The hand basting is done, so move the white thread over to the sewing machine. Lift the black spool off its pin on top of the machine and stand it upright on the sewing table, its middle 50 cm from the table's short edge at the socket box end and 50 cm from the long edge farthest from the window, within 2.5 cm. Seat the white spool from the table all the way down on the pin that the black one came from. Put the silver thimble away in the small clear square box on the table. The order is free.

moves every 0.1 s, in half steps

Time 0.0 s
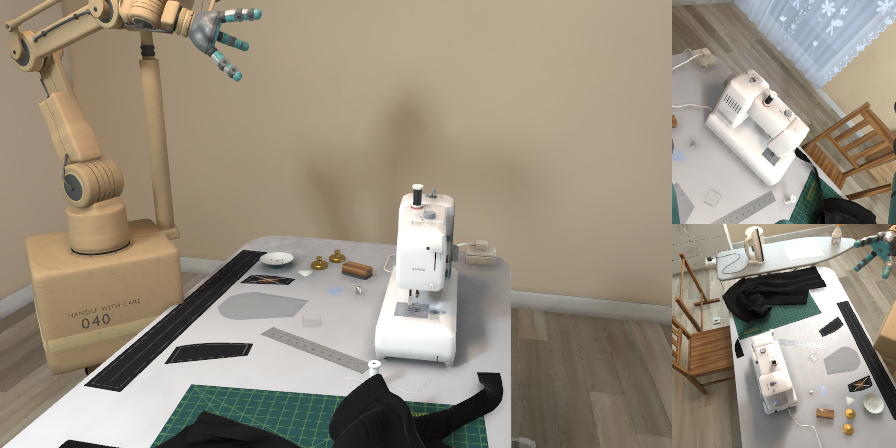C519 R449515607592536515518495402133t500420620i570540620m430540620e308520652

hold
R508504501t500504500i497498500m503498500
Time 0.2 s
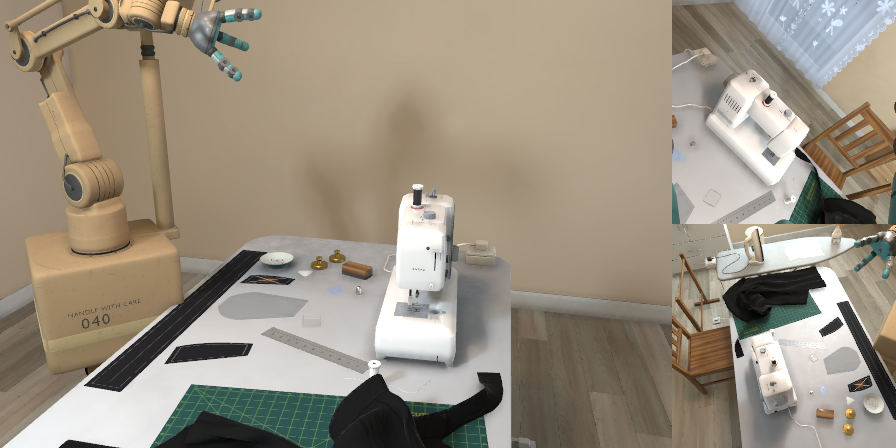C519 R449515607592536515518495402133t500420620i569540620m431540620e308520652

R520512501500498500500t500507500i494496500m506496500
R540526499505498505500t500510500i492495500m508495500
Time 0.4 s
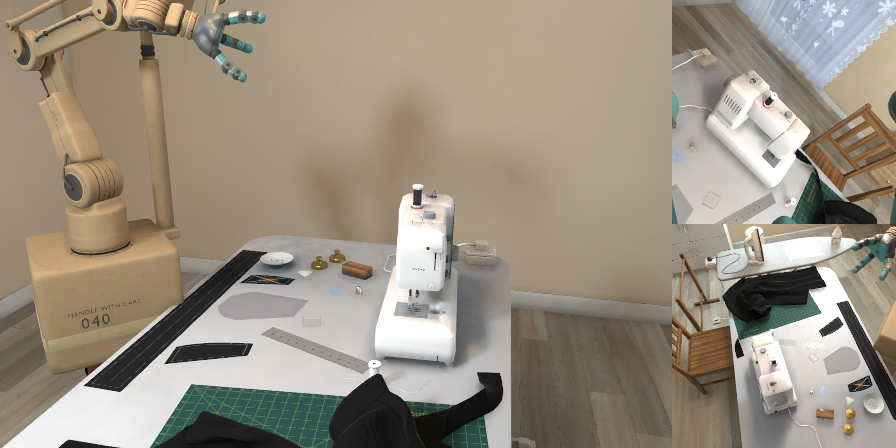C519 R452517607592536516519495402129t500425620i565537620m435537620e309519651

R561540500511498514500t500511499i491495499m509495499
R575550500515500520500t500511499i491495499m509495499
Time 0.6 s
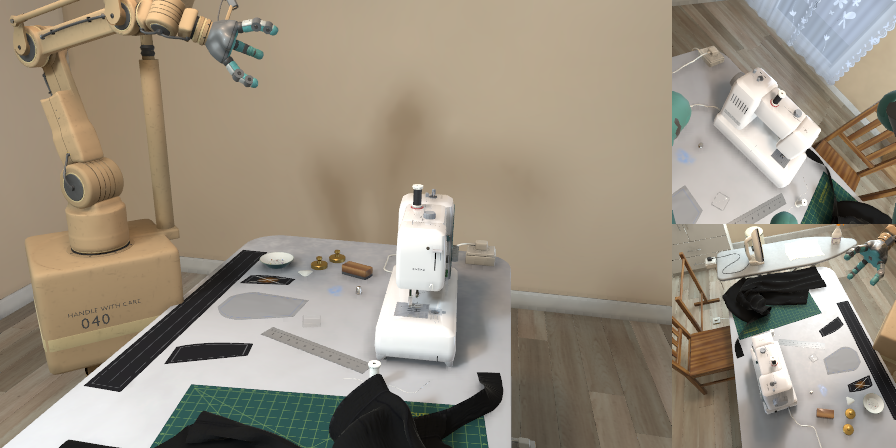C519 R460522607589541519520502402116t500432620i559534620m441534620e314517647

R581554501516504524500t500511499i491495499m509495499
R584554502516506524500t500511500i491495500m509495500
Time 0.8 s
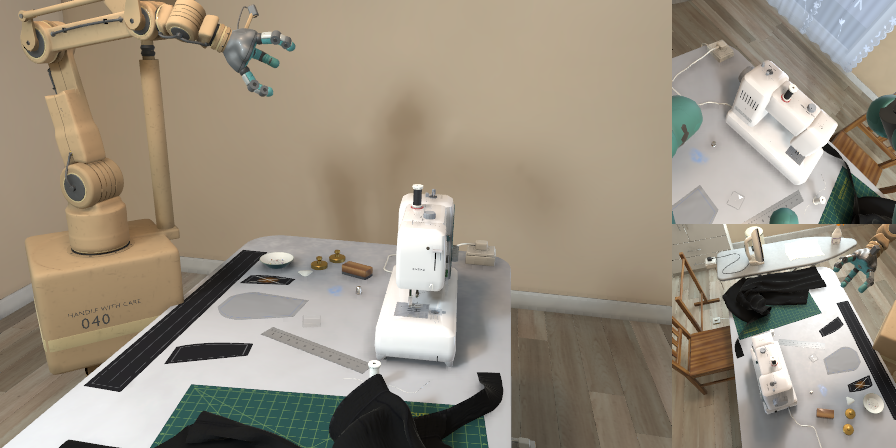C519 R469529607586548520517510402104t500438619i554531619m446531619e321514642

R584554502514508524500t500511500i490494500m510494500
R583556500514510522500t500511500i490494500m510494500
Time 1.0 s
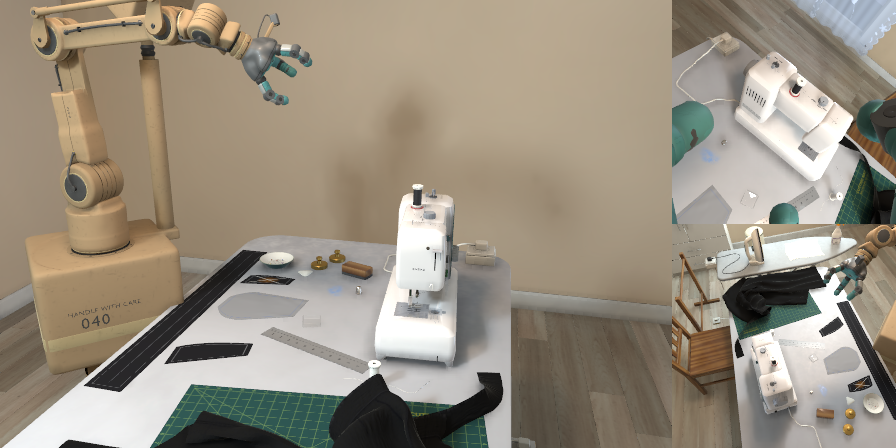C519 R479535607582554520513517402091t500445619i549528620m451528620e330512637

R585556500512512522500t500511500i490494500m510494500
R584556502512514522500t500512500i490494500m510494500
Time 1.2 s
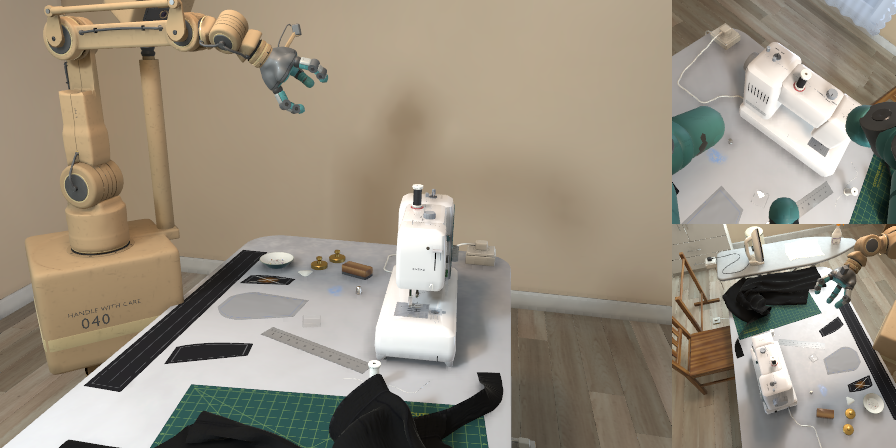C519 R488541607578560519506522403079t500452619i543525620m457525620e340512633

R584556502510516521500t500512500i490494500m510494500
R583556500509516519500t500512500i490494500m510494500
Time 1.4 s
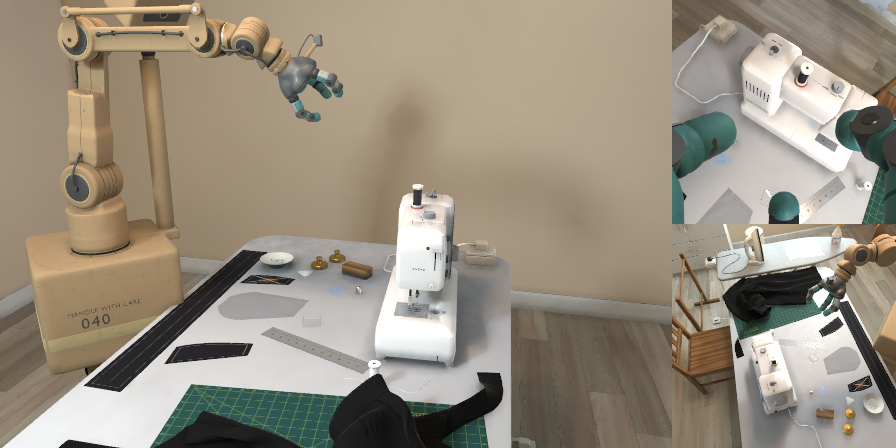C519 R497548607574565516499526403065t500459619i538522620m462522620e350512630

R584554502509518519500t500508500i490494500m510494500
R584556502507520517500t500505499i492496498m508496498
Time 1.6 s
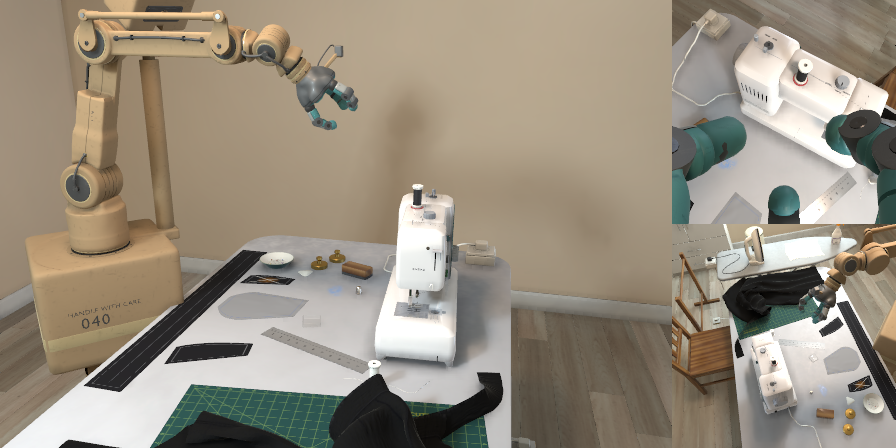C519 R507554607570570514490529405054t500464619i533519620m467519620e360514627

R584556502505522515500t500501500i499500500m501500500
R582556503504524513500t500502500i499499500m501499500
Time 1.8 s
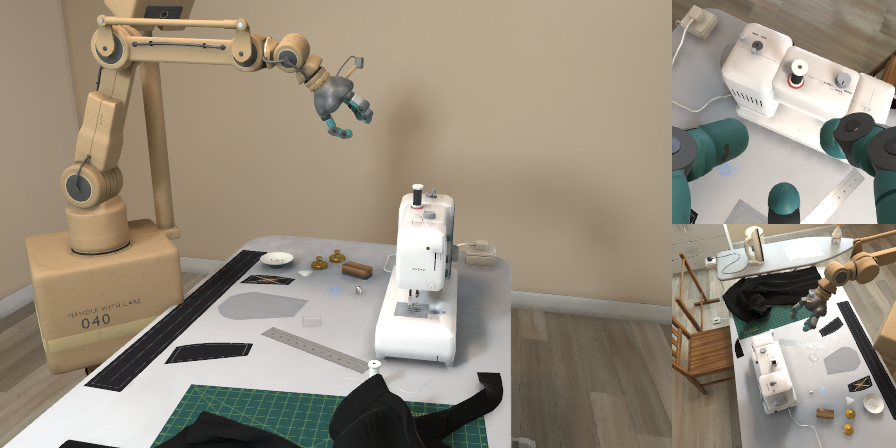C519 R516561607567573509480530407051t500465619i531518619m469518619e371517626

R582556503504524513500t500503499i496498499m504498499
R584558502504526512500t500510496i487492494m513492494
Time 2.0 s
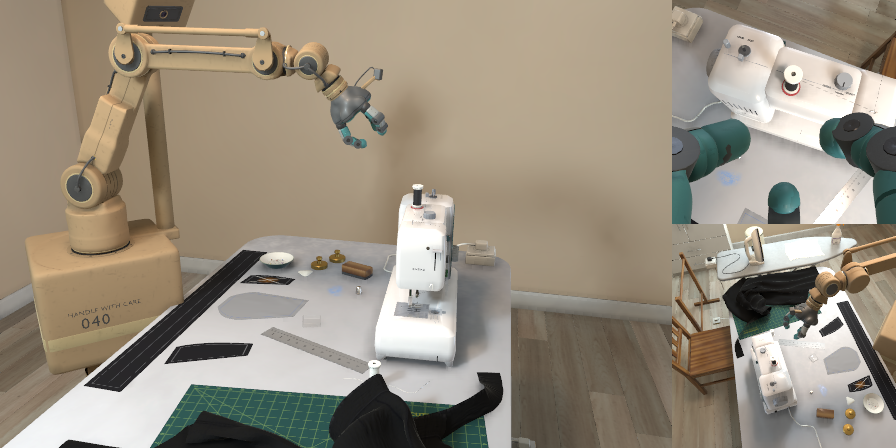C519 R526567607564577504470530410047t500467619i529517619m471517619e381521625

R583558500504528510500t500501500i498499500m502499500
R577556501503526508500t500503499i496497498m504497498
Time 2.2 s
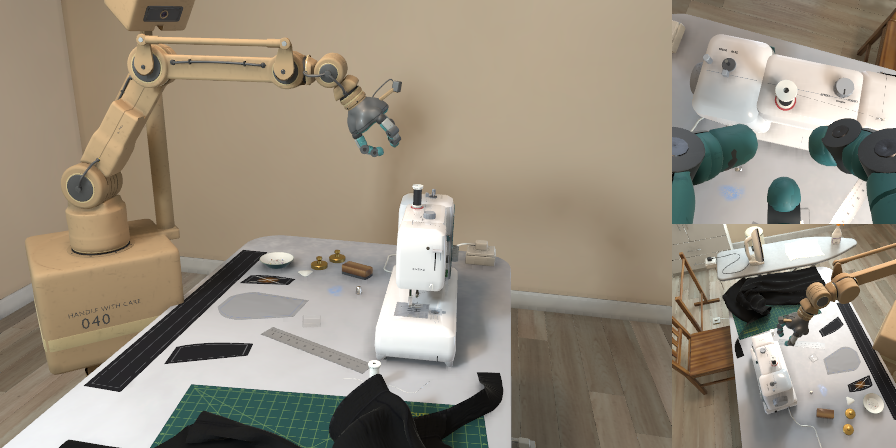C519 R535574607561579499459530414038t500470618i525514617m475514617e391527624

R571552502501524506500t500496503i505503503m495503503
R555542503500518502500t500497502
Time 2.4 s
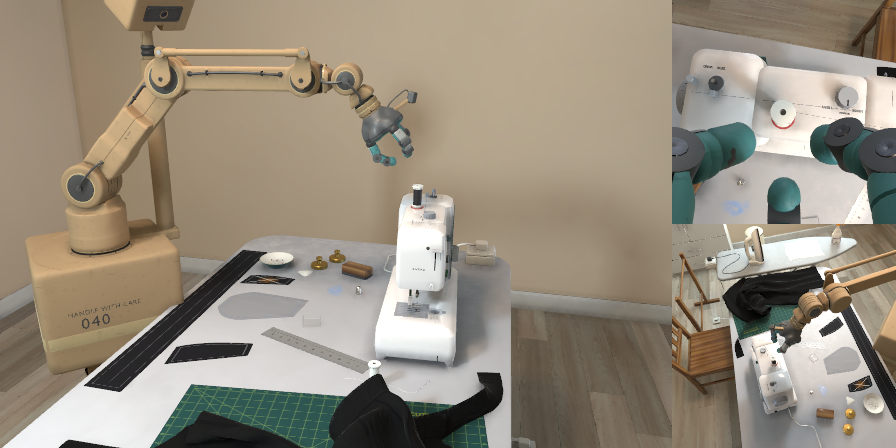C519 R543580607559580494451530418040t500469619i526515618m474515618e400534624

R535532500500508500500
R516516499i502501501m498501501
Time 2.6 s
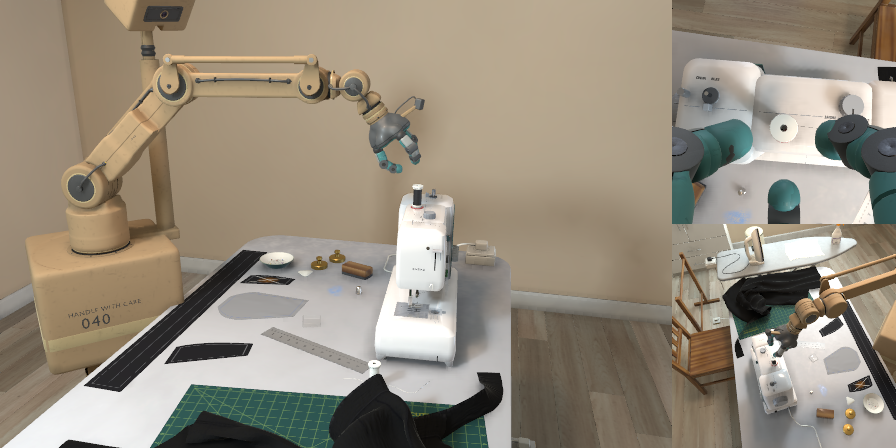C519 R546583607559580493450530419045t500467620i528516619m472516619e405539624

hold
hold
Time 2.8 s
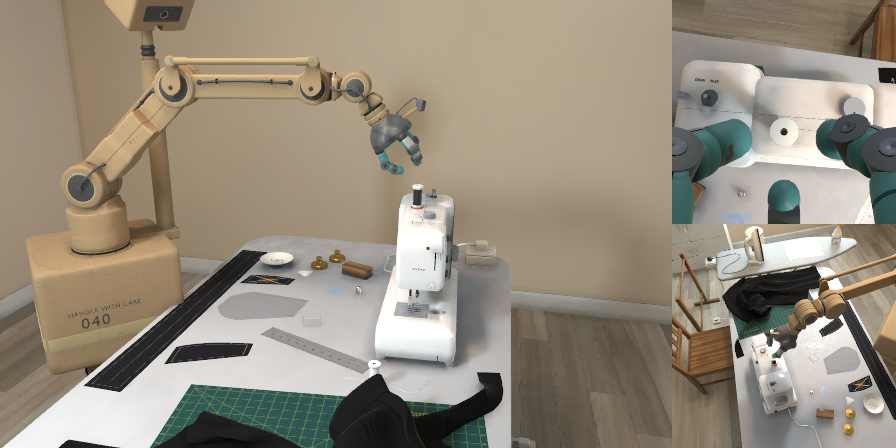C519 R546583607559580493450530419046t500467620i529517620m471517620e406539624

R498498500
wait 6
R498498500
hold
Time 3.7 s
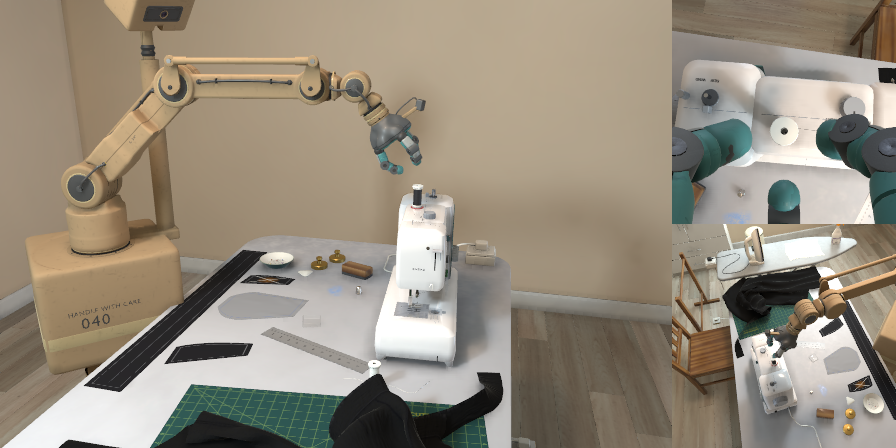C519 R546583607559580493450530419046t500467620i529517620m471517620e405539624

hold
R500502500
R502514500500500502500
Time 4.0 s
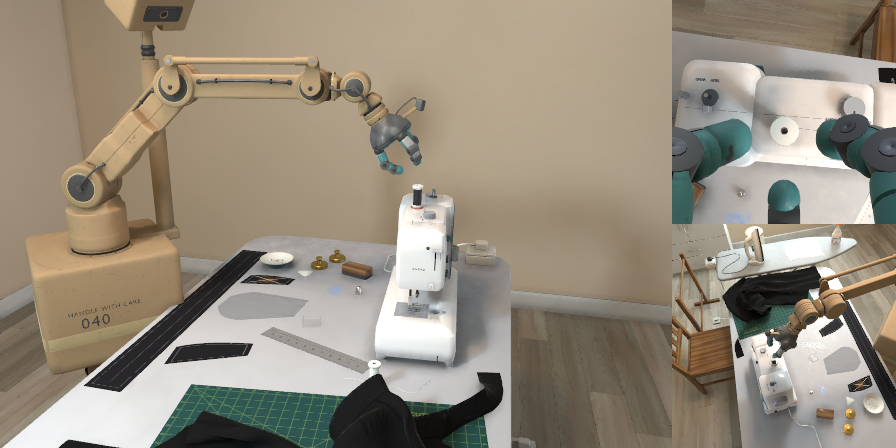C519 R546583607559580493450530419046t500467620i529517620m471517620e405539624

R506528499501502504500
R510548498501502508500
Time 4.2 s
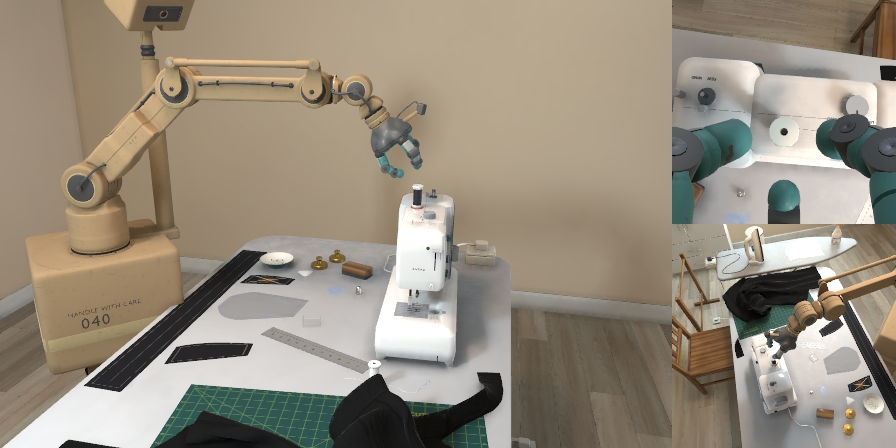C519 R547586607558581493449529419046t500467620i529517620m471517620e407541624

R510560498500500510500
R508558499
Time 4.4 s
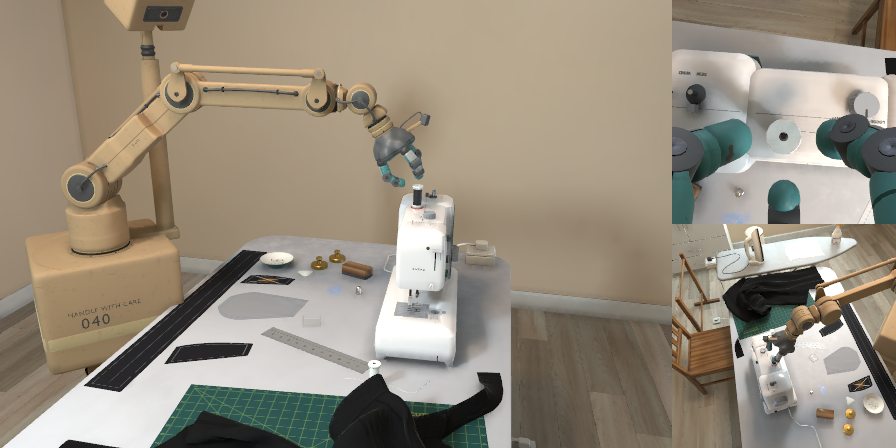C519 R548593607555583493448528419046t500467620i529517620m471517620e410544624

R502550500500500502500t500502500i499499500m501499500
R498538500t500502499i497498499m503498499
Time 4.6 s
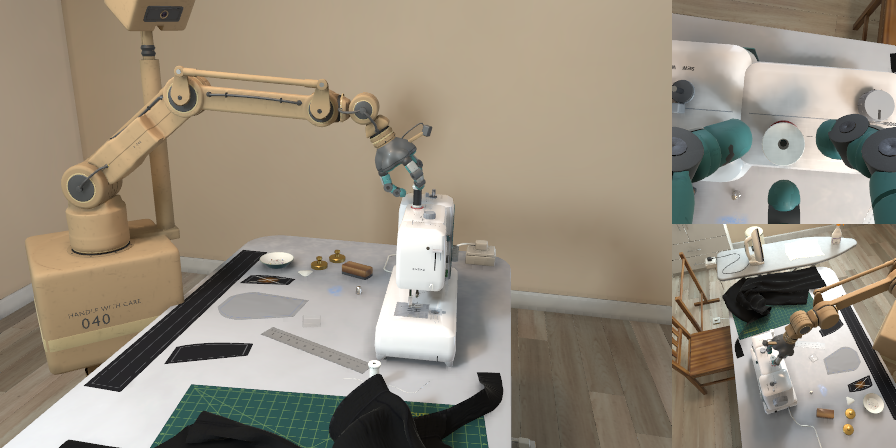C519 R548599607554584493448527419045t500467620i529517620m471517620e411545624

R500528500t500506498i493496497m507496497
R500516500t500501500i499500500m501500500
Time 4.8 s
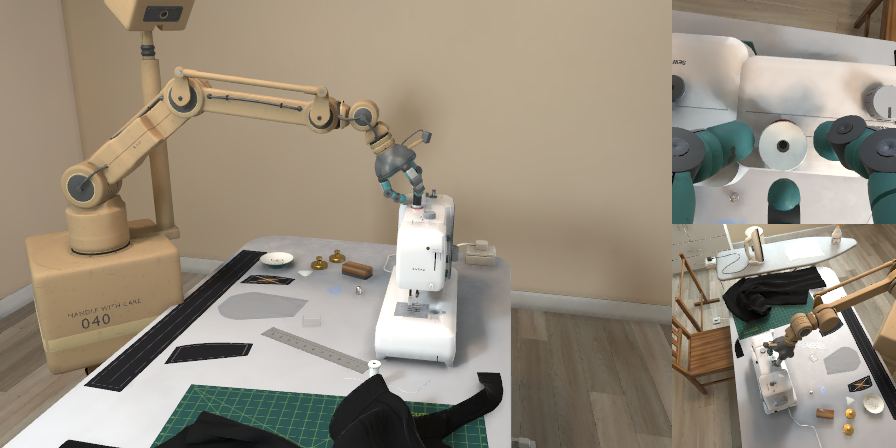C519 R548603606554584493447527419040t500469619i526515619m474515619e411546624

Rt500503499i497498499m503498499
R498498500t500498501i502501501m498501501
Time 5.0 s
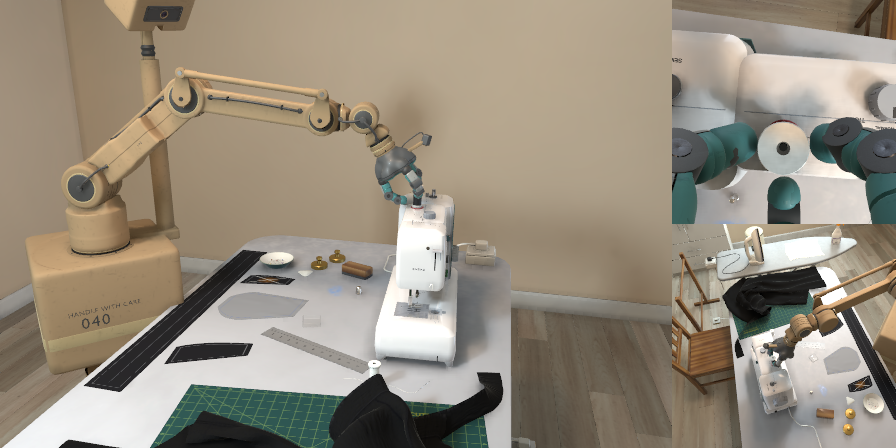C519 R548603606554584493447527419037t500471619i525514618m475514618e411546624

hold
Rt500500501i501500501m499500501
Rt500501500i499499500m501499500
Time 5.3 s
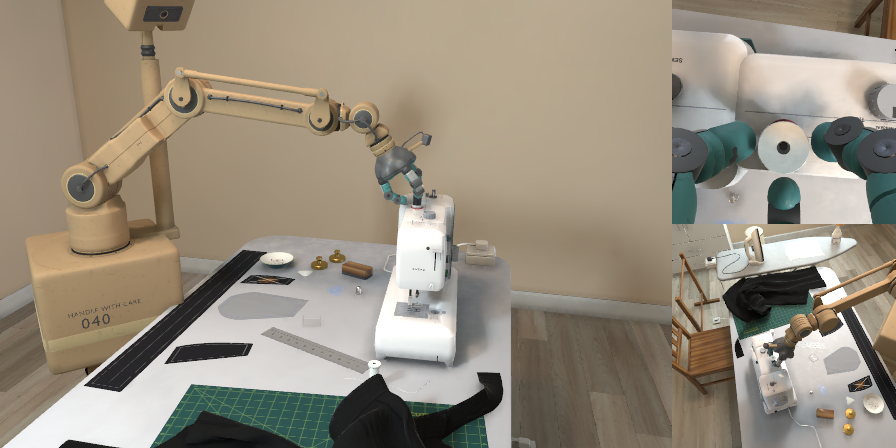C519 R548603607554584493447527419039t500470620i526515619m474515619e411546624

R500500502t500504498i495497498m505497498
Rt500503500i498499500m502499500
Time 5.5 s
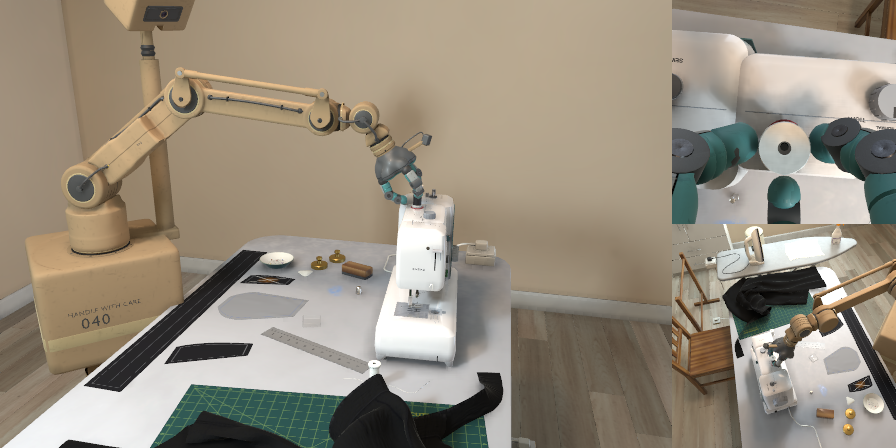C519 R548603607554584493447527419035t500472619i524514618m476514618e411546624

Rt500505501i497498501m503498501
Rt500507501i495497501m505497501
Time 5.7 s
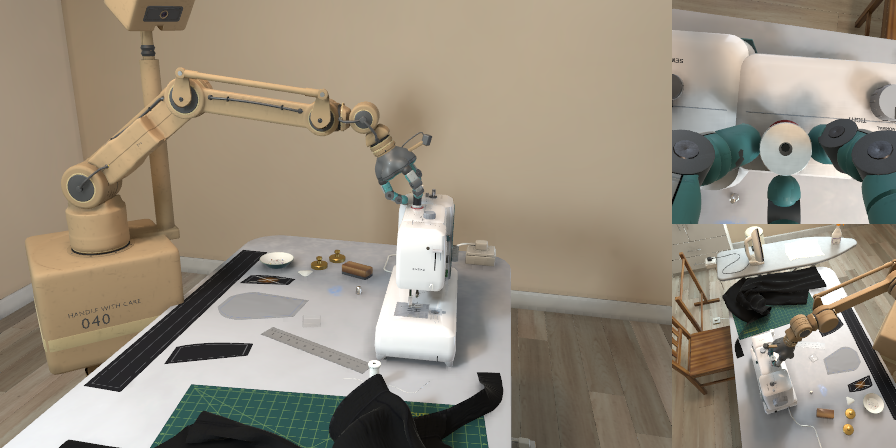C519 R548603607554584493447527419032t500474620i523513619m477513619e411546624

Rt500505500i492496503m508496503
R500498500t500506500i496497500m504497500
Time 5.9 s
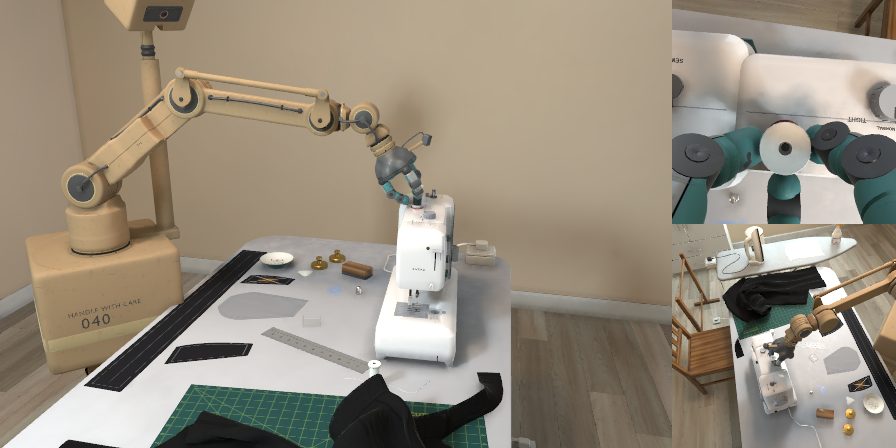C519 R548603607554584493447527419025t500478620i520511622m480511622e411546624

Ri495497502m505497502
Rt500502499i494497499m505497499
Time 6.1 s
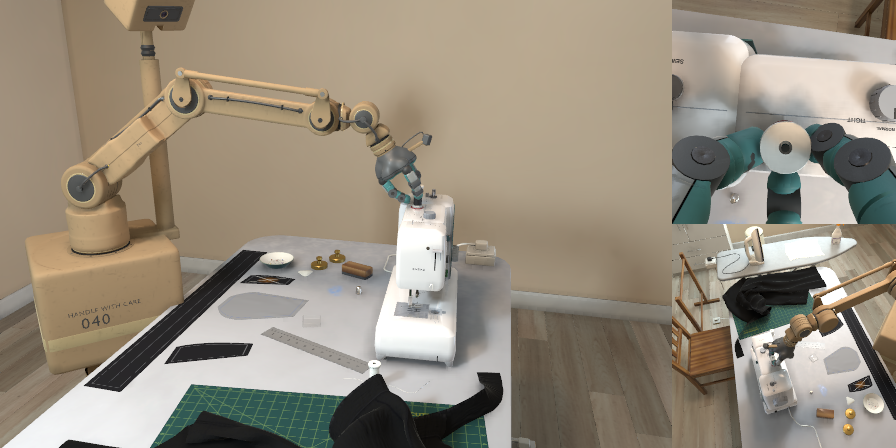C519 R549603607554584493447527419022t500479620i519511623m482510622e412546624

Rt500503497i492495494m507496495
Rt500505495i488493490m509495491
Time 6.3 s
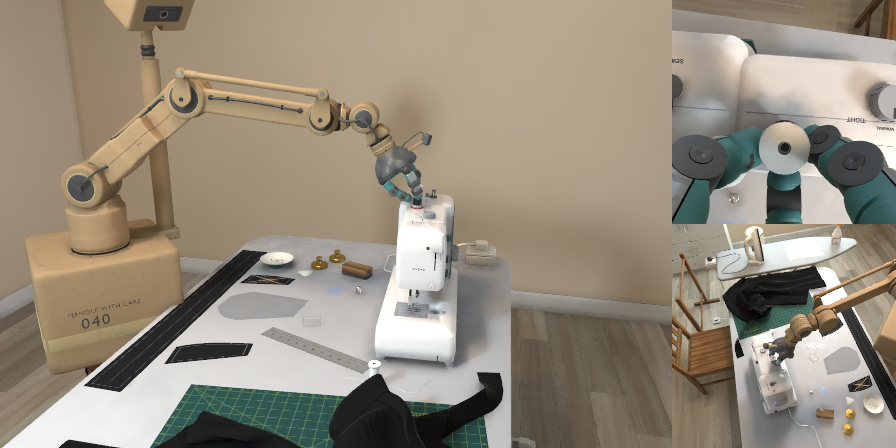C519 R549603607554584493447527419017t500479620i517510622m487508619e411546624

R500498500t500506496i490494491
R498488500i491495493m503498497
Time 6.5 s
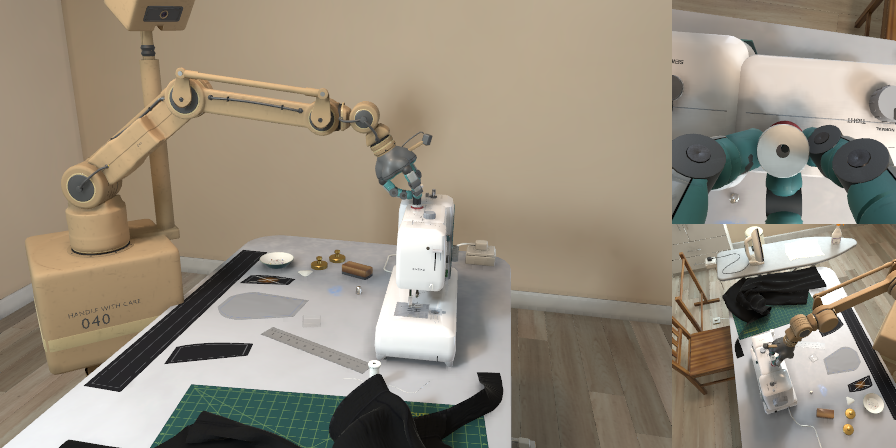C519 R549603607554584493447527419013t500479619i517510621m491505615e412546624

R498476500
R498462500
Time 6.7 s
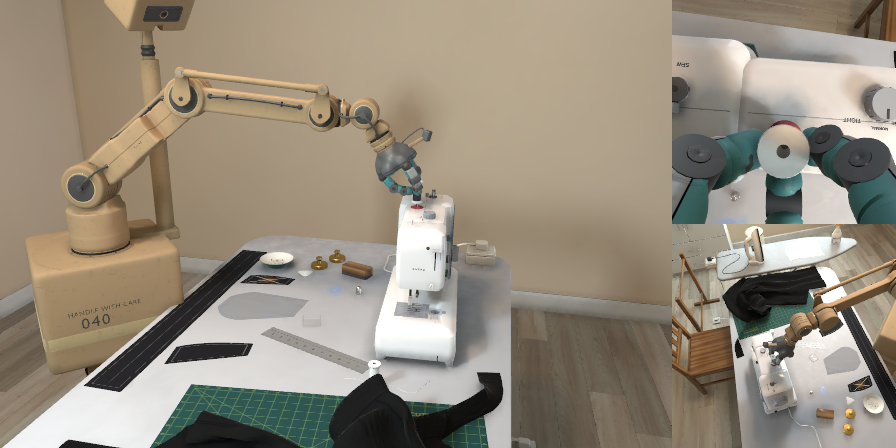C519 R548600607554584493447527419013t500480619i518510621m491505615e411546624

R498454500
R500450500
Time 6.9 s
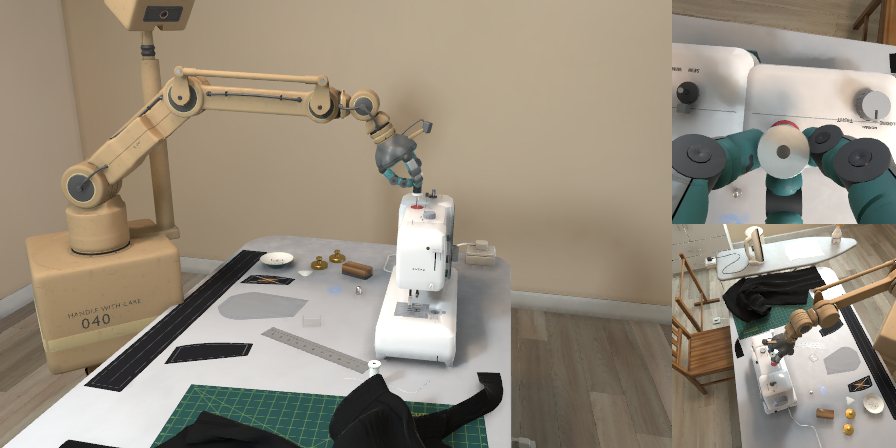C519 R548594607554584493447527419013t500480619i518510621m491505615e411545624

R500452500
R498462500
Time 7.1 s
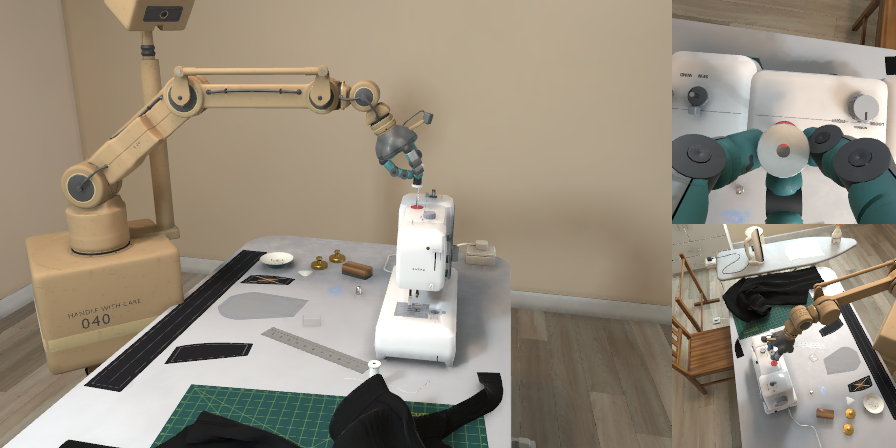C519 R548589607554584493447527419013t500480619i518510621m491505615e411545624

R498472500
R500484500
